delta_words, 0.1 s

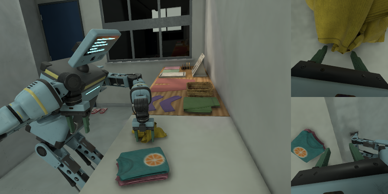R -305 352 687, 0 100 0, -98 1 22, 60. L -41 533 874, 2 100 7, 99 -1 -13, 75. Base. Camera 556, -2 31 95, 100 7 0

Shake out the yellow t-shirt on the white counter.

R right 0 L down 2 B500500500
